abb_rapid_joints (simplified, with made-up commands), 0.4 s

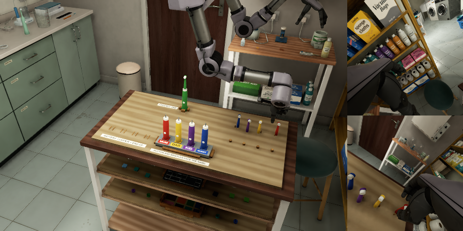R joints 11 -4 77 37 -85 -86, 439 -117 128, 0 7 -100, 9 99 7, 30, tips 15 24 124, 23 70 125, 5 69 125, -11 40 66, -27 38 60. L joints 24 2 120 2 -107 1, 520 278 461, 0 0 -100, -100 0 0, 96, tips 15 12 123, 26 -105 124, 5 -106 125, -16 -106 122, -40 -102 103. Torso joints 781. Base. Camera 387 -1355 953, -28 77 -58, 94 34 0
T_ROB_R: MoveAbsJ [11.3,-4.5,77.5,36.6,-85.3,-86.0], v10, fine, tool0;
T_ROB_R: g_MoveTo 30.4;
T_ROB_R: Set_thumb [14.6,24.0,124.3];
T_ROB_R: Set_index [22.5,69.6,125.2];
T_ROB_R: Set_middle [5.0,69.3,125.3];
T_ROB_R: Set_ring [-11.3,40.2,66.3];
T_ROB_R: Set_little [-27.0,37.6,60.0];
T_ROB_L: MoveAbsJ [24.3,2.0,119.8,1.9,-107.0,1.0], v10, fine, tool0;
T_ROB_L: g_MoveTo 96.0;
T_ROB_L: Set_thumb [15.0,12.0,123.1];
T_ROB_L: Set_index [25.9,-105.4,124.4];
T_ROB_L: Set_middle [5.0,-106.2,125.3];
T_ROB_L: Set_ring [-16.1,-106.3,121.7];
T_ROB_L: Set_little [-39.7,-102.0,103.2];
Set_torso [781.4];
Set_base [0.0,0.0,0.0];

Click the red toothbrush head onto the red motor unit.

T_ROB_R: MoveAbsJ [18.1,-6.7,65.1,34.6,-80.6,-89.1], v150, fine, tool0;
T_ROB_R: g_MoveTo 31.2;
T_ROB_R: Set_thumb [14.9,23.5,124.5];
T_ROB_R: Set_index [22.5,69.3,125.3];
T_ROB_R: Set_middle [5.0,68.7,124.9];
T_ROB_R: Set_ring [-11.3,40.5,66.5];
T_ROB_R: Set_little [-27.0,37.6,60.3];
T_ROB_L: MoveAbsJ [24.3,2.1,119.8,2.1,-107.1,1.1], v10, fine, tool0;
Set_base [-0.2,0.0,0.0];
